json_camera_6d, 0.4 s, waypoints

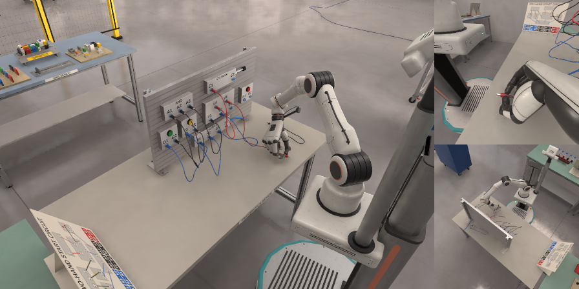R 352 65 1628, 39 89 24, -67 45 -58, 0, tips 25 51 155, 26 78 157, 9 62 93, -14 58 83, -30 58 75. Base. Camera 1093, 1 -78 -63
{"arm": {"position": [0.352, 0.065, 1.628], "rotation": [0.628, -0.067, -0.776, -0.673, 0.453, -0.584], "gripper": 0.000, "thumb": [0.025, 0.051, 0.155], "index": [0.026, 0.078, 0.157], "middle": [0.009, 0.062, 0.093], "ring": [-0.014, 0.058, 0.083], "little": [-0.030, 0.058, 0.075]}, "base": [0.000, 0.000, 0.000]}

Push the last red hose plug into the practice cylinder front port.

{"arm": {"position": [0.352, 0.064, 1.627], "rotation": [0.611, -0.069, -0.788, -0.687, 0.449, -0.572], "gripper": 0.000, "thumb": [0.025, 0.056, 0.152], "index": [0.027, 0.073, 0.154], "middle": [0.009, 0.064, 0.089], "ring": [-0.014, 0.060, 0.079], "little": [-0.030, 0.059, 0.073]}, "base": [0.000, 0.000, 0.000]}
